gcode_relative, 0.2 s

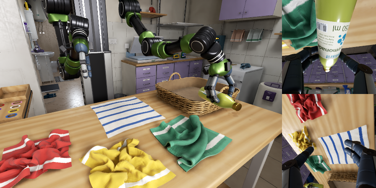R 458 -178 1113, 23 0 -97, -94 24 -22, 80, tips 0 -49 145, 12 48 147, -12 48 147. L 816 253 1043, 32 -8 -94, 26 96 0, 48, tips 0 32 144, 12 -33 146, -12 -32 146. Base. Camera 1108 -289 1263, -80 47 -36, 51 86 0

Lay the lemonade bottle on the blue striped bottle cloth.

T1 G91 G1 X-5.0 Y0.4 Z-7.1 A-0.1 B0.5 C0.4 S59.3
T1 M100 (thumb) 0.0 6.6 0.1
T1 M100 (index) 0.0 -6.4 0.1
T1 M100 (middle) 0.0 -6.4 0.1
T2 G91 G1 X-14.2 Y-28.1 Z-2.5 A0.1 B-0.4 C-4.1 S33.1
